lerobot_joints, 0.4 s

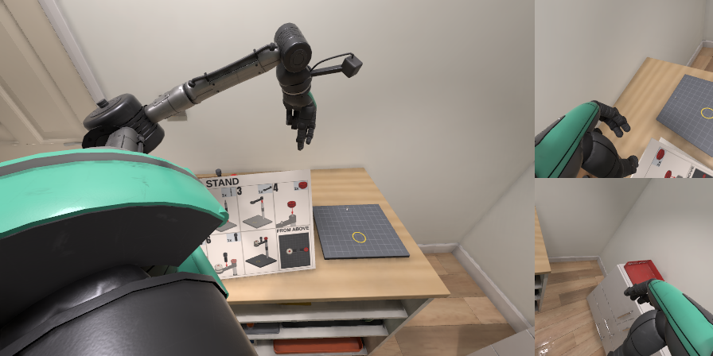R joints 32 94 -2 132 86 -80 43, 386 -299 388, 0 0 -100, 100 0 0, 96, tips 15 -12 123, 21 106 124, 4 106 125, -13 107 122, -28 104 102. L joints 83 83 -60 115 74 -95 58, 431 382 347, -15 -10 -98, -86 -48 18, 36, tips 15 -21 124, 24 -73 125, 6 -72 125, -10 -40 66, -21 -39 59. Torso joints 323. Base. Head 52 36. Camera 77 69 593, 47 63 -61, 78 -62 -4
{"right_j1.pos": 31.9, "right_j2.pos": 94.4, "right_j3.pos": -2.2, "right_j4.pos": 132.4, "right_j5.pos": 86.5, "right_j6.pos": -79.5, "right_j7.pos": 43.0, "right_grip.pos": 100, "right_thumb_x.pos": 14.9, "right_thumb_y.pos": -12.0, "right_thumb_z.pos": 123.1, "right_index_x.pos": 21.1, "right_index_y.pos": 105.6, "right_index_z.pos": 124.2, "right_middle_x.pos": 3.9, "right_middle_y.pos": 106.3, "right_middle_z.pos": 125.3, "right_ring_x.pos": -12.5, "right_ring_y.pos": 106.7, "right_ring_z.pos": 121.6, "right_little_x.pos": -28.2, "right_little_y.pos": 104.4, "right_little_z.pos": 102.2, "left_j1.pos": 82.6, "left_j2.pos": 83.0, "left_j3.pos": -59.8, "left_j4.pos": 115.2, "left_j5.pos": 74.2, "left_j6.pos": -94.6, "left_j7.pos": 58.0, "left_grip.pos": 38, "left_thumb_x.pos": 15.2, "left_thumb_y.pos": -21.2, "left_thumb_z.pos": 124.2, "left_index_x.pos": 23.6, "left_index_y.pos": -72.5, "left_index_z.pos": 125.4, "left_middle_x.pos": 6.0, "left_middle_y.pos": -72.1, "left_middle_z.pos": 125.2, "left_ring_x.pos": -9.7, "left_ring_y.pos": -40.1, "left_ring_z.pos": 66.0, "left_little_x.pos": -20.9, "left_little_y.pos": -39.3, "left_little_z.pos": 59.5, "t1.pos": 323.4, "forward.pos": 0.0, "left.pos": 0.0, "turn_left.pos": 0.0, "pan.pos": 51.6, "tilt.pos": 36.0}

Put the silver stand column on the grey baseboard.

{"right_j1.pos": 32.8, "right_j2.pos": 94.8, "right_j3.pos": -3.1, "right_j4.pos": 132.5, "right_j5.pos": 86.7, "right_j6.pos": -79.3, "right_j7.pos": 43.0, "right_grip.pos": 100, "right_thumb_x.pos": 14.9, "right_thumb_y.pos": -12.0, "right_thumb_z.pos": 123.1, "right_index_x.pos": 21.1, "right_index_y.pos": 105.6, "right_index_z.pos": 124.3, "right_middle_x.pos": 3.9, "right_middle_y.pos": 106.3, "right_middle_z.pos": 125.3, "right_ring_x.pos": -12.6, "right_ring_y.pos": 106.7, "right_ring_z.pos": 121.6, "right_little_x.pos": -28.2, "right_little_y.pos": 104.3, "right_little_z.pos": 102.2, "left_j1.pos": 76.6, "left_j2.pos": 98.4, "left_j3.pos": -62.7, "left_j4.pos": 111.9, "left_j5.pos": 77.2, "left_j6.pos": -84.5, "left_j7.pos": 52.1, "left_grip.pos": 38, "left_thumb_x.pos": 15.3, "left_thumb_y.pos": -20.5, "left_thumb_z.pos": 124.6, "left_index_x.pos": 23.6, "left_index_y.pos": -72.7, "left_index_z.pos": 125.4, "left_middle_x.pos": 6.0, "left_middle_y.pos": -71.6, "left_middle_z.pos": 125.3, "left_ring_x.pos": -9.7, "left_ring_y.pos": -40.2, "left_ring_z.pos": 65.4, "left_little_x.pos": -20.6, "left_little_y.pos": -39.3, "left_little_z.pos": 59.6, "t1.pos": 323.4, "forward.pos": 0.1, "left.pos": 0.0, "turn_left.pos": 0.0, "pan.pos": 51.6, "tilt.pos": 36.0}
